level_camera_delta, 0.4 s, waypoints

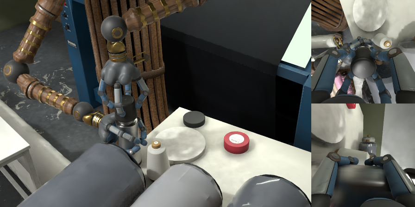R -122 882 1075, 82 14 -56, -31 -70 -64, 38, tips 0 -32 172, 22 -3 171, -1 26 171, -24 2 170. L -164 734 1106, 0 100 -1, 99 0 -14, 70, tips 0 44 178, 44 -1 178, 0 -46 178, -46 0 178. Camera 1011, -4 55 83, 100 8 0

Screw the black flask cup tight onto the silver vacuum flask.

R499500500500500500485t498524487i487510494m511491496r519480490 L501510499500500500485t499473488i461503481m497544477r544495477
